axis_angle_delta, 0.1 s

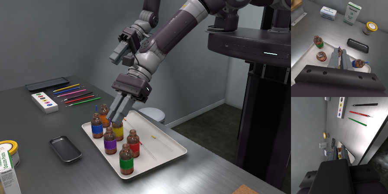R 495 -344 1026, 81 7 -59, -53 -36 -77, 14. L 674 -75 948, 73 15 -66, 23 -97 3, 13. Camera 961 411 1252, -58 -71 -40, -77 63 -1

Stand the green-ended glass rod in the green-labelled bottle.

right position: 0.0 0.1 0.1; rotation: 0.83 0.11 -0.54 8.3
left position: -2.2 -0.4 0.6; rotation: -0.97 0.26 0.00 6.5
